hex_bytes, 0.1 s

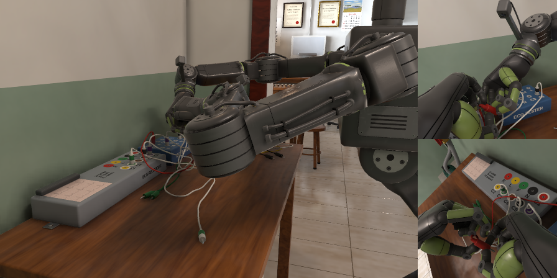R -45 203 964, 58 51 -63, -81 46 -37, 1, tips 17 34 106, 19 55 108, 6 45 62, -10 43 56, -22 42 51. L -57 190 961, -16 74 65, 86 44 -28, 10, tips 18 -29 107, 18 -65 108, 6 -44 76, -10 -40 66, -22 -39 59. Base. Camera 333, 0 23 97, 100 -1 0

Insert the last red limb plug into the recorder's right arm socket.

800800800800800800FFF800800800800800800800800800800800800800800800804800802800800800E708008008008008008008027FB7F4800800800800800800800800800
